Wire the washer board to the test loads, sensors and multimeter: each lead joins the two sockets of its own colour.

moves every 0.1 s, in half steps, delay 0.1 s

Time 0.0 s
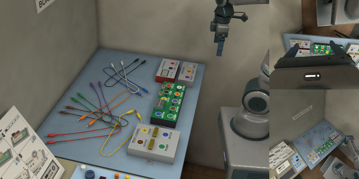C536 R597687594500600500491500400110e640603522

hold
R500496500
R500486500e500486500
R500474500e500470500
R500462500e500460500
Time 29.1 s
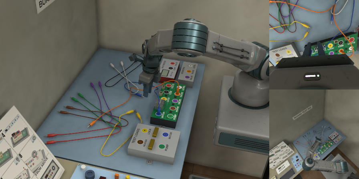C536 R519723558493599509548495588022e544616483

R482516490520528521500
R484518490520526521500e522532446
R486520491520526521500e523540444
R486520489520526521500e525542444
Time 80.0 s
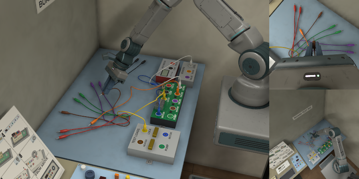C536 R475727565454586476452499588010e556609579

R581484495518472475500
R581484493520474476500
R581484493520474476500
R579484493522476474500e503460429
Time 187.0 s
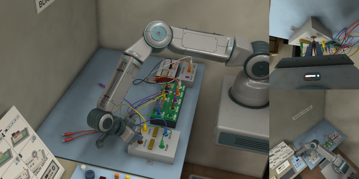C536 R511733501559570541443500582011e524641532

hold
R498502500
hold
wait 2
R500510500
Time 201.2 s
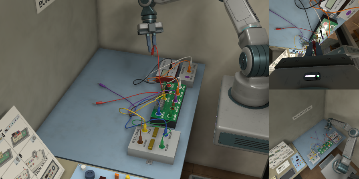C536 R528701605512583446598499520010e602624613

R576570470488514497500
R565578475488514497500
R540580484492508498500
R520574494496504499500
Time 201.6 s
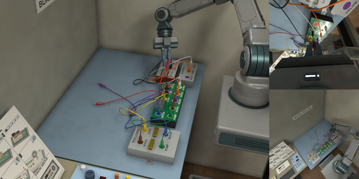C536 R545716599507578438600499510010e616629616

R504560499
R500542500
R500522500
hold
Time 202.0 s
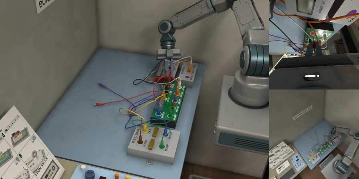C536 R547729598506577436600499508010e617637619

hold
hold
R500500500
hold
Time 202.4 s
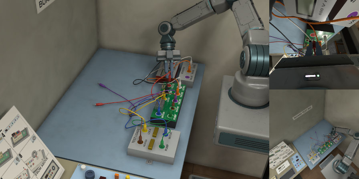C536 R547730598506577436600499508010e616638619

hold
hold
R500508500
R498514500
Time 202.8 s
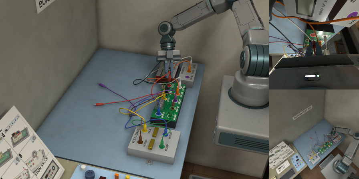C536 R547730598506577436600499508010e616638619

R498514500
R500510500
R500510500
R500510500
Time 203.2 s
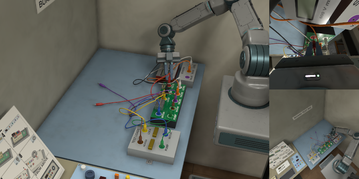C536 R547733598506577436600499508010e616639619

hold
hold
hold
R500510500
R500518500
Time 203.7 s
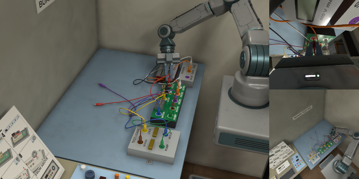C536 R547734598506577436600499508010e615640619

R500526500
R500528500
R500524500
hold
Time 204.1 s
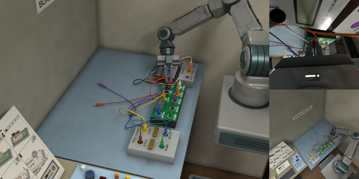C536 R547737598506576435600499508011e615643620

hold
R500508500
R500500500e508498500
R500498500e506498499
hold
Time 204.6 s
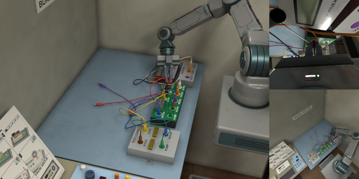C536 R547737598506576436600499508010e615643620

hold
hold
R500498500500500500511
hold
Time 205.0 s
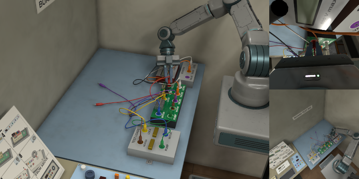C536 R547737598506577436600499508010e615643620

hold
hold
R500486508
R500460520
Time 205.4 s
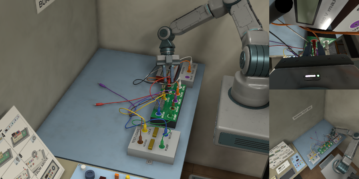C536 R547736598506577436600499508021e615643620

R494444527504494501500
R488440528510482502500
R478450518514472503500
R468464507518468504500
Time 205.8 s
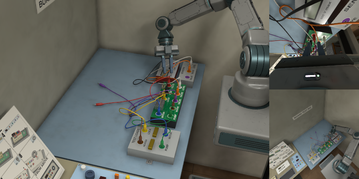C536 R545725604510580441599499516021e614636618

R464480496520468504500
R459490489519468506500
R458498485517466508500
R457502482519466508500
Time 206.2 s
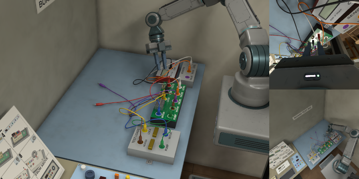C536 R537721603519587456592500539021e604630616

R457504482518468510500
R457504480518468512500e463492490
R455506480518468512500
R455506482517468514500
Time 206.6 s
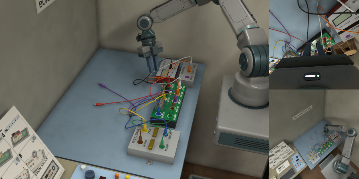C536 R528721599521594473580500561021e595627613

R453506479515470516500
R455506480515470516500
R455508480515470518500
R454508477514470520500
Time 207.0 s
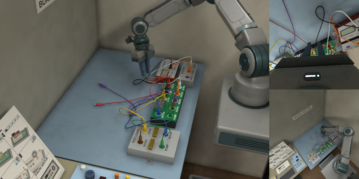C536 R518723595515598488563499577021e588625610

R452508477514470521500
R452508477512470521500e481500492
R451508479512470521500e485504495
R450508477511472523500
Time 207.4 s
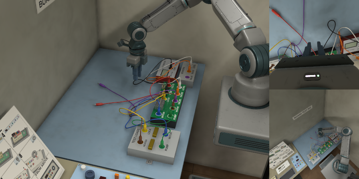C536 R508725590501600500545500590021e583624607

R450508477509472525500
R448510476507472526500
R448510476506474528500
R448510474506474528500e489514502
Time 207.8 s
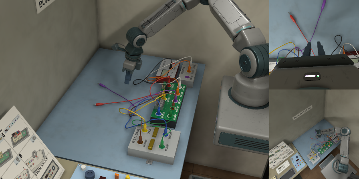C536 R497727585482598504525500597021e580625606

R446508474506474528500e491520504
R444510475504474529500
R442510473501476531500
R441510473499478531500
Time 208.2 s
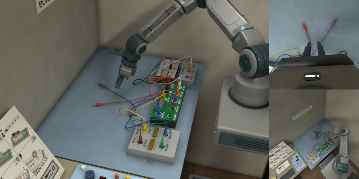C536 R485729580462592502506500600021e577628607

R441512473499478531500e493548513
R440518474499480533500
R444524477497482534500
R447536478497484534500
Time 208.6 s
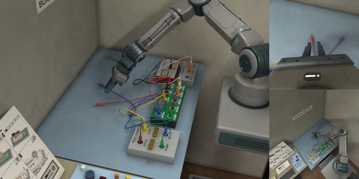C536 R472732573442581494490500599021e575638609

R463544484496488526500
R481548494497494514500e512588513
R496536499499498506500e507558508
R502518500
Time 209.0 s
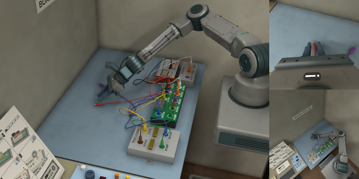C536 R465742570431571487482500598021e576657612

hold
hold
hold
R500514500
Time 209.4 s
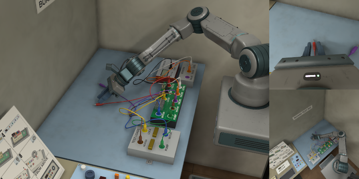C536 R466743570430571487482500598021e577661612

R498528498500498500500
R498528498
R500518500
R502508500
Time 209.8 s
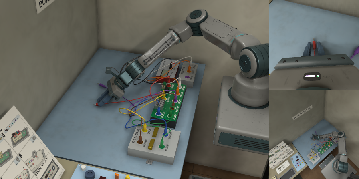C536 R466747570431571487481500598021e576664612

R500502500
hold
R500500500500500500478
R500500500
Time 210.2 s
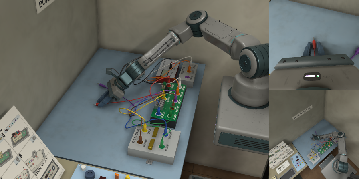C536 R466748570431571487481500598021e576665612

hold
hold
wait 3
Re489480495
Re481470492
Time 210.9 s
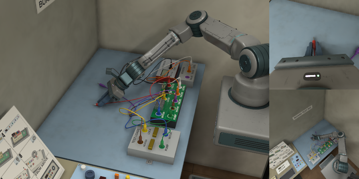C536 R466748570431571487481500598011e576665612

R500482500502498498500
R502454502504496499500
R517436514507492495500
R541432536514488493500
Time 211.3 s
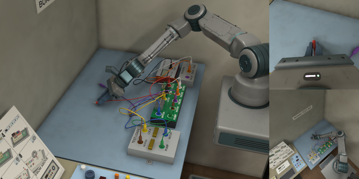C536 R466744570431571487480499598011e573655611

R564442555519486490500
R579462567522486484500
R584476572525486481500
R586480572528488477500
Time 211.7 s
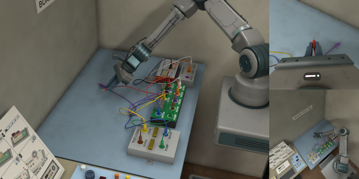C536 R478732581437577490470488595011e577628606

R585482570530490476500
R581482567530492474500
R576484564529494472500
R573482561527494469500
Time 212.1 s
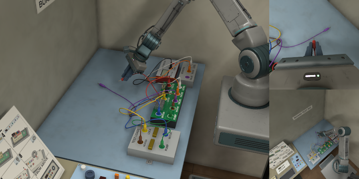C536 R496728596452587503460475588011e574604590

R569482558525496469500
R567482558525498469500
R566484555526498467500
R564484553526496467500
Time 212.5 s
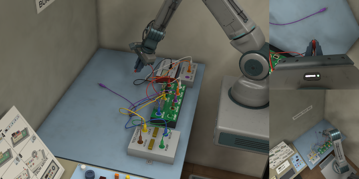C536 R511724609471594518451469582011e559594563

R562484553524496464500
R564486555522496464500
R562488555522496464500
R562488555520496464500
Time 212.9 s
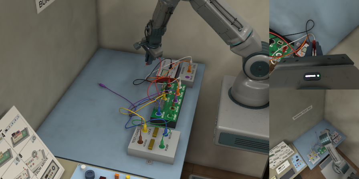C536 R525720620493594533442469575011e547598545

R560486554518496463500
R560486554516494463500e447570462
R562488555515492462500e448580468
R561488557512492464500e453584479
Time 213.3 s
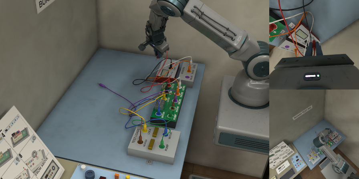C536 R538716632516588546432476569011e536610536

R563494559512490464500e460584495
R567502560510488463500e467584511
R558524552507488467500e473582521
R541554536504490474500e478580524
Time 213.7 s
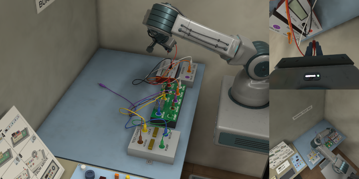C536 R551715644534577554422491562011e528627535

R522568521502494484500
R508560508
R502540500
R500518498
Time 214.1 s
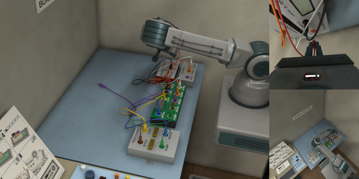C536 R557727650542571557419500559011e524642539

hold
hold
hold
R497504497
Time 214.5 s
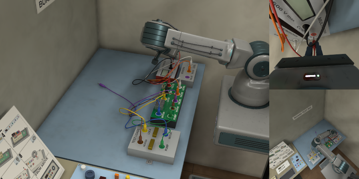C536 R557729649541571557419500559011e524643540

R495508497
R497510497
R500510500
R500510500
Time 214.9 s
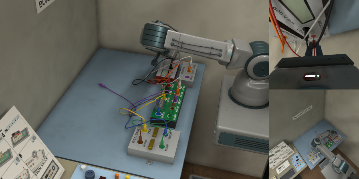C536 R556731649541571557419500559011e524645540

R500510500
R500506500
hold
hold
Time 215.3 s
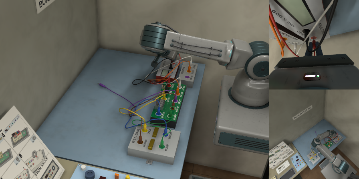C536 R556732649541571557419500559011e524646540

R500510500
R500520500
R500528500
R500530500
R500528500
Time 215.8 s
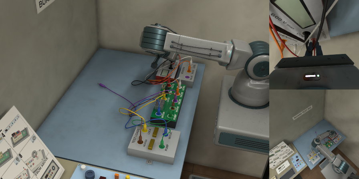C536 R556734649542570558419500559011e523648540

hold
hold
R500508500
R500500500
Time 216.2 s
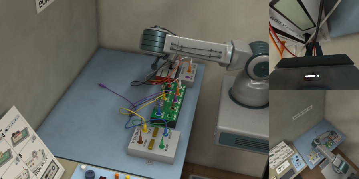C536 R556735649542570558419500559011e523650540

R500498500
R500496500
hold
R498496500500498500500
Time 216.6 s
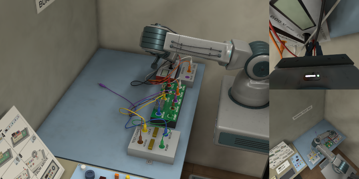C536 R556735649541571557419500559011e523648541

hold
R500496500
R500496500502500500511
hold
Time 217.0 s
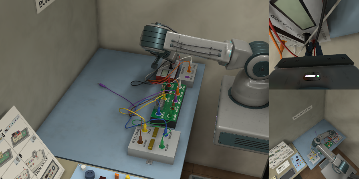C536 R556735649541571557419500558011e524647541

hold
R500502498
R500498498
R495470493
